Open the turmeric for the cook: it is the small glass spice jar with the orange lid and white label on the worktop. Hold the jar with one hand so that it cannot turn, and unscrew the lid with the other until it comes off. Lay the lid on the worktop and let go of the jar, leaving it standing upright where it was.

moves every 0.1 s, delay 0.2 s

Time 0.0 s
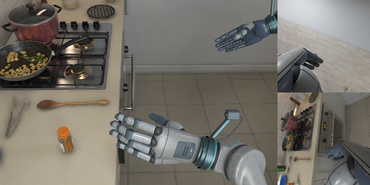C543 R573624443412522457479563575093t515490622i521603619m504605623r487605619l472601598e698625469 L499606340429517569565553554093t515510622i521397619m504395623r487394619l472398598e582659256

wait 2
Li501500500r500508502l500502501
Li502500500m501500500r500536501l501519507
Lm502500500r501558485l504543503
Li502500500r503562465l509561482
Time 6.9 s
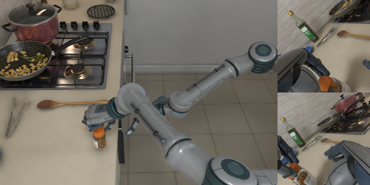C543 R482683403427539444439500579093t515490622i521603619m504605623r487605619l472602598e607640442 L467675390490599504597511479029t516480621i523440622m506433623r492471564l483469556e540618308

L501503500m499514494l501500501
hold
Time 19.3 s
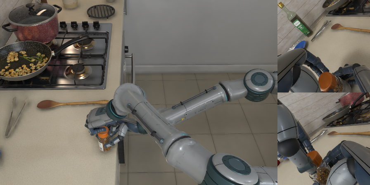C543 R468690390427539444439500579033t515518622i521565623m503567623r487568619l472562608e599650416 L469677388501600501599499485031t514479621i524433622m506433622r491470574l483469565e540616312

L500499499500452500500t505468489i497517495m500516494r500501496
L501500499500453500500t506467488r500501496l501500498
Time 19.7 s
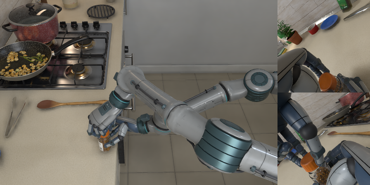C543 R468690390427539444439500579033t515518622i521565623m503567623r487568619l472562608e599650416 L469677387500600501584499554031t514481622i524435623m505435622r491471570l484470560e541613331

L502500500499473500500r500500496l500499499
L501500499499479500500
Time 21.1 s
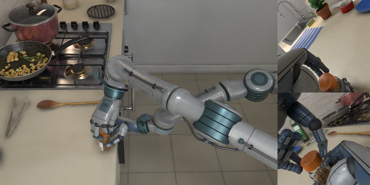C543 R468690390427539444439500579033t514518622i521565623m503567623r486568619l472562608e599650416 L469677387500600500550500586040t515485622i524430623m506430623r492472566l483469557e545621351

L500499502501548500500t500498500l500499505
L499499501501548500500t500495501r500498505e494499445
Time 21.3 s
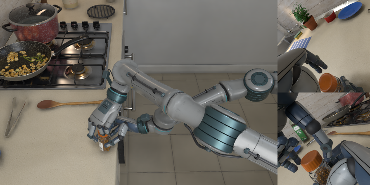C543 R468690390427539444439500579033t515518622i521565623m503567623r486567619l472562608e599650416 L469677387500600499574500567064t515495622i524417623m506416623r492472570l483469561e543615341

L499500501500547500500r500499503l500499502
L499500501500547500500m501500500r500499503l500499502
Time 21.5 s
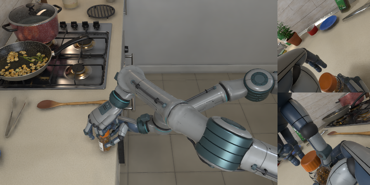C543 R468690390427539444439500579033t514518622i521565623m503567623r486568619l472562608e599650416 L469677388500600500593500536063t515493622i524415623m506415623r491470574l482469565e541612329

L500500501500547499500l500499505
L500500500501544500500
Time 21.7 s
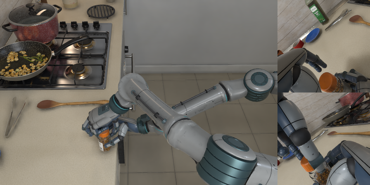C543 R468690390427539444439500579033t515518622i521565623m503567623r486568619l472562608e599650417 L469677388500600499600500501061t514491622i524415623m506415623r492469576l482468566e540613319

L499501499501538500500
L499501499500527500500
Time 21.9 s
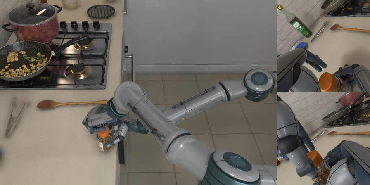C543 R468690390427539444439500579033t514518622i521565623m503567623r486568619l472562608e599650417 L469676389500600499594499467061t515491622i524415623m507415623r491469578l482468568e540615311

L499501499500512500500
L499500500501503500500l500500501
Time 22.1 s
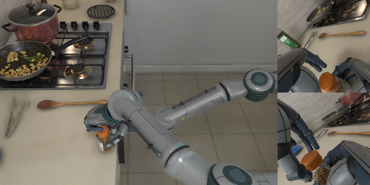C543 R468690390427539444439500579033t514518622i521565623m503567623r486568619l472562608e599650417 L469676389500600500583500444061t515490622i524415623m507415623r491469578l482468570e540619306

hold
hold
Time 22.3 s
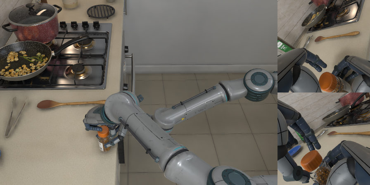C543 R468690390427539444439500579033t515518622i521565623m503567623r486568619l472562608e599650417 L469676389499600500579500439061t515490622i524415623m507415623r491469578l482468570e540620305

hold
Lt500494499i500506500m500506500
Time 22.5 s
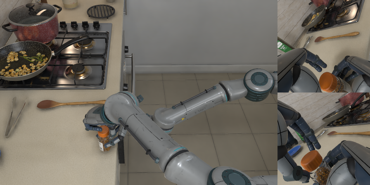C543 R468690390427539444439500579033t515518622i521565623m503567623r486568619l472562608e599650417 L469676389500600500579501439061t515490622i524415623m507415623r491469578l482468570e540620304

L500500500500499500500t500488499i500512500m500512500
Lm500512500
L500500500500499500500i500511500m500512500
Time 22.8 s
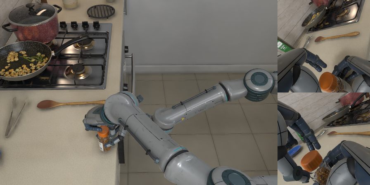C543 R468690390427539444439500579033t515518622i521565623m503567623r486568619l472562608e599650417 L469676389500600501579501439061t515490622i524415623m507415623r491469578l482468570e540620304

Lt500508500i500513500m500512500
L500500500500497500500i500512499m500512500
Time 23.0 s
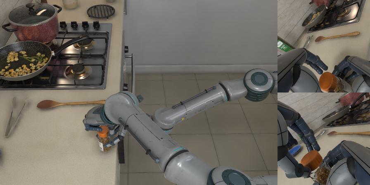C543 R468690390427539444439500579033t515518622i521565623m503567623r486568619l472562608e599650417 L469676389500600501580501439042t515482622i524424623m507424623r491469578l482468570e540620304

L499500500500488500500t501498499i499502499m499501499r500500498l501500500
L500501499500477499500t502482497i498504498m499503497r500501496l501501497
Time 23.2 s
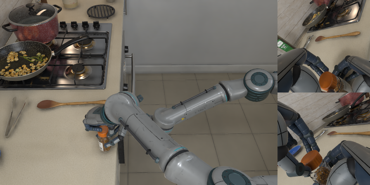C543 R468690390427539444439500579033t515518622i521565623m503567623r486567619l472562608e599650416 L469676389500600501580501440037t515481622i524428623m507429623r491469578l482468570e540620304

L500500499500465499500t503470493i498508497m499508495l501501496
L500500500500457500500t503472492i498513496m500512494r500501496l501501496e500486528
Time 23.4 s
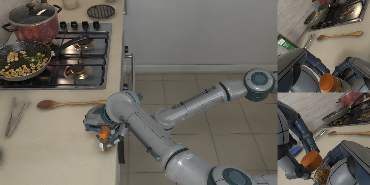C543 R468690390427539444439500579033t514517622i521565622m503567623r486568619l472562608e599650417 L469676389500600501584501446037t515487622i524435623m507435623r491469578l482468570e540619305

L499499500499453501500t503472491i498519495m500517494r500501496l501501496
L499499499499453500500t503471490r500501496l501500496
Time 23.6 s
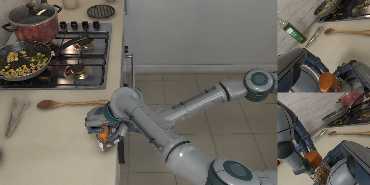C543 R468690390427539444439500579033t514518622i521565623m503567623r486568619l472562608e599650416 L469677388501600501595499469032t515480621i523433622m506433622r491469576l483469567e540616309

L500499499500452500500r500501496l501500496
L500500499499452501500t504469489r500501496l501500496
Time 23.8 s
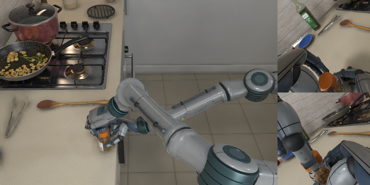C543 R468690390427539444439500579033t514518622i521565623m503567623r486568619l472562608e599650416 L469677388501600501600499503031t515480621i524434622m507434622r491470574l483469565e540613316

L500500499499452501500t505469489r500501496l501500496
L501500499499455500500t506468489r500501496
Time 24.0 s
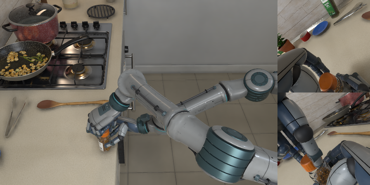C543 R468690390427539444439500579033t514518622i521565623m503567623r486568619l472562608e599650416 L469676388501600501593499537031t514480622i524435622m507435622r492470572l483469562e541612326

L502500499499462500500r500501496l500500498
L501501500500472500500r500500496l500500498
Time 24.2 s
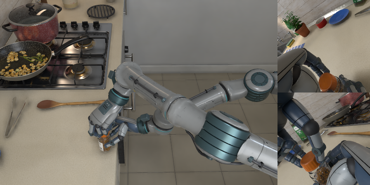C543 R468690390427539444439500579033t514518622i521565623m503567623r486568619l472562608e599650416 L469676387500600501579500561030t513480621i524435622m507435622r492471570l484469561e542614337

L501500500500479500500
L501496500500488500500
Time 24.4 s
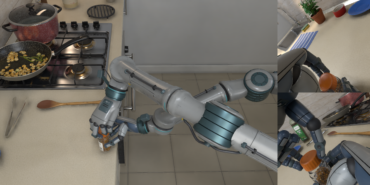C543 R468690390427539444439500579033t514518622i521565623m503567623r486568619l472562608e599650416 L469676387500600500551500586031t514481622i524435622m507435622r492472568l484469558e544619348

L501492501t505468489r500500497
L501494500t505471491i497515496m498513495
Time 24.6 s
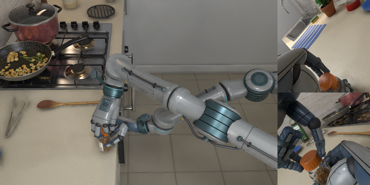C543 R468690390427539444439500579033t514518622i521565623m503567623r486568619l472562608e599650416 L469676387500600500536500593031t514481622i524435622m507435622r492472566l483469557e546625356

Lt504478494i497511497m499510496r500500497
Lm499510496
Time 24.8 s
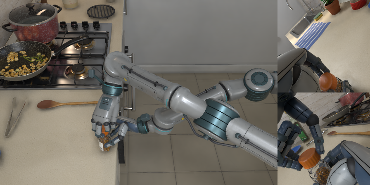C543 R468690390427539444439500579033t514518622i521565623m503567623r486568619l472562608e599650417 L469674387500600501532499595031t515481622i524435622m507435622r492471566l483469556e547627358

Li498512497
Rt504536488i499480495m501486496r501495499l501496499 L500499500t501477494
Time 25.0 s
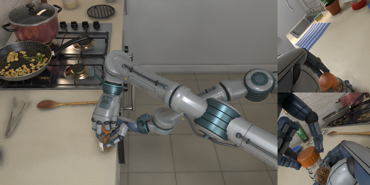C543 R468690390427539444439500579033t514518622i521565623m503567623r486568619l472562608e599650416 L469674387500600501533500595031t516481622i524434623m506435622r492472565l483469556e547626358

L499494498499501500500
L497489495499504500500
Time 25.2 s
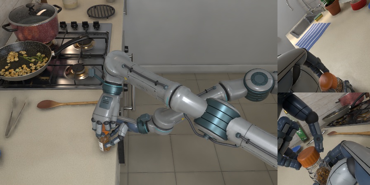C543 R468690390427539444439500579033t514518622i521565623m503567623r486568619l472562608e599650416 L469674387500600500533500595031t517481622i523434623m506435622r492472564l483469556e547626358

Rt504538487i500478494m501485495l500501500 L492490486500510500500
L486494476500514500500
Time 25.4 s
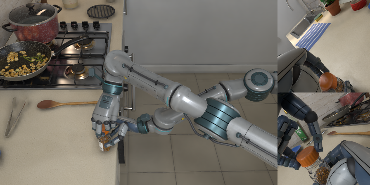C543 R468690390427539444439500579033t515517622i520565623m503566624r487567619l473559607e599650416 L469673387500600500533500594031t516481622i524434623m506435622r492472564l483469556e547626358

L484499470501516500500t501476493i498513497
Rt503541486m501485495r501496499l500502500 L483502468500517500500t501478494
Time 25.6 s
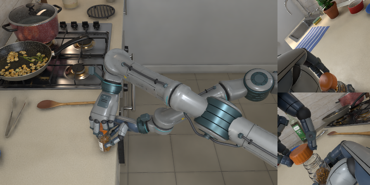C543 R468690390427539444439500579033t515517622i520565623m503566624r487566619l473559607e599650416 L468671385500600499540501592031t516481622i524434623m506435622r492472564l483469556e546621353

L484505470500516500500t501474492i498514496m500511496
L485510473500516500500t502471491i498516496m500513495
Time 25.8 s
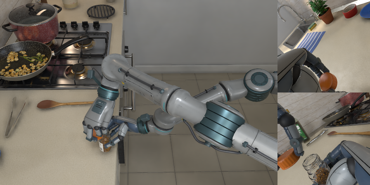C543 R468690390427539444439500579033t516516622i520563623m503564624r487565619l473560607e599650416 L464670378500600500550500586031t516481622i524434623m506435622r492472564l483469556e543616343

Rt503542485i500479493l500501500 L488520478500516500500t501473492i498515496m500512496
L492531484500516500500t502475492i498514496m500511495
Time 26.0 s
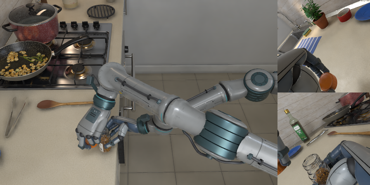C543 R468690390427539444439500579033t516515623i520563623m503564624r487565619l473561607e599650416 L461671371500600500561500580031t516481622i524434623m506435622r492472564l483469556e542613334

L496540491500514500500t502471490i498516495m499513494
Rm502485494l500501500 L498542498501512500500t503468489i497517495m499515494
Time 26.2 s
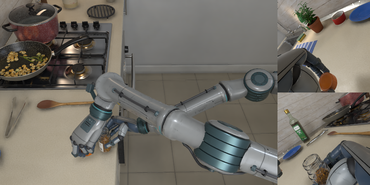C543 R468690390427539444439500579033t516515623i520563623m503564624r488565619l473562607e599650416 L458675366500600500570500571031t515481622i524435623m506435623r492472564l483469556e540614327

L500537501501510500500
L500528500500507500500t504468489
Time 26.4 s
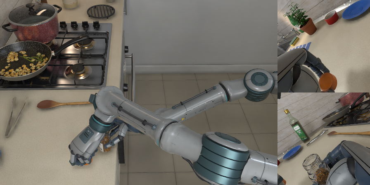C543 R468690390427539444439500579033t516515623i520563623m503564624r488565619l473562607e599650416 L457684364500600499577500563031t515481622i524435623m506435622r492472564l483469556e539616322

L500520499500505500500t504472491i498515496m500513495
L500516499500504500500t503478494i499512497m500510496
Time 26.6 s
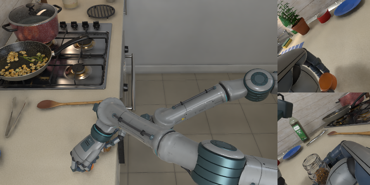C543 R468691390427539444439500579033t516515623i520563623m504564624r488565619l473563607e599650416 L457692364500600500582500557031t514480622i524435623m506435623r492472564l483469556e538620320

L500508500
hold
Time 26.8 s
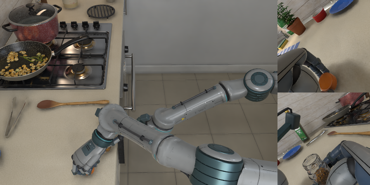C543 R468691390427539444439500579033t516515623i520563623m505564624r488565619l473563607e599650416 L457697364501600500584500554031t515480622i523434623m506435623r492472564l483469556e537622319

L501502500t502475492i498514496m500512495
Lt503472490i497516495m499513494
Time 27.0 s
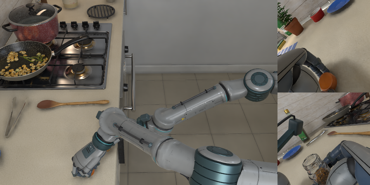C543 R468690390427539444439500579033t516516623i520563623m505564624r488565619l473563607e599650416 L457699364500600500585500552031t515480622i524434623m506435623r492472564l483469556e537622319

L500502500500500500500t503469489i497518495m499515494
hold
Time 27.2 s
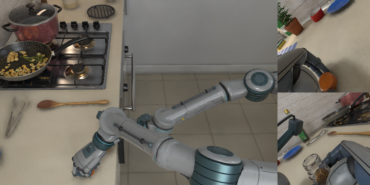C543 R468690390427539444439500579033t516515623i520563623m505564624r488565619l473563607e599650416 L457699364500600500585500552031t515480622i524434623m506435623r492472564l483469556e537622319

hold
Rt503539487i500481494m500487495l499501500 Lt502476493i498513497m500511496
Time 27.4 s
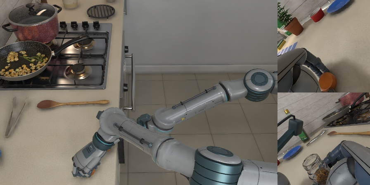C543 R468690390427539444439500579033t516516623i520563623m505564624r488565619l473563607e599650416 L457699364500600500585500552030t515480621i524435623m505435622r492472564l483469556e537622319

Rt502529493i500492498m499496498r500505501l499509500 Lt501492499i499504499m500504499r500500499
Rt500506500i500514501m499511500r500516502l499516500 Lt500501500i500499500m500499500r500500501l501500500
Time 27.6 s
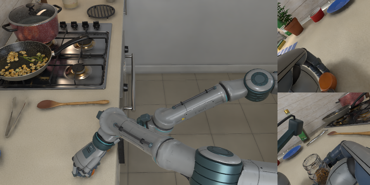C543 R468690390427539444439500579033t516515623i520563623m505564624r488565619l473563607e599650416 L457699364500600500586500552030t515480621i524435623m505435623r492472564l483469556e537622319

Rt499488500i500525500m500524500r500522501l499526496 Lt500503500i500497500m500497500r499500500l500500499
Rt499482500i500529498m500528498r500521500l500518497 Lt500505500i500495500m500495500r500500499l499500500
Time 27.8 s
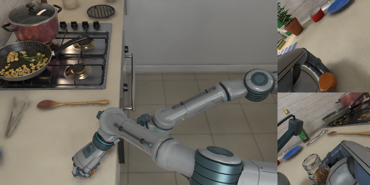C543 R468690390427539444439500579033t516516623i521563623m504565624r488566619l472565607e599650416 L457699364500600500585500552031t515480622i524434623m505435623r492472564l483469556e537622319

Rt500481499i500523497m500522498r500515499l501512497 Lt500514500i500482500m500483500r500499505l500501505
Ri500510498m500510498r500510499l500508497 Lt500515500i499483500m500479499r500499507l500500508
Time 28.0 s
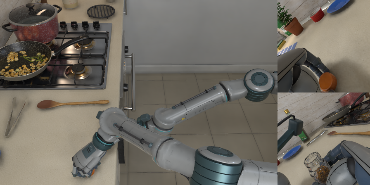C543 R468690390427539444439500579042t516518623i521575624m504575625r488578621l472578607e599650416 L457699364500600500585500552034t515482622i525433623m505433623r492472565l484469556e537622319

Rt500497499 Lt500514500m501478499r500499506l500499511
Lt501509499m501493499
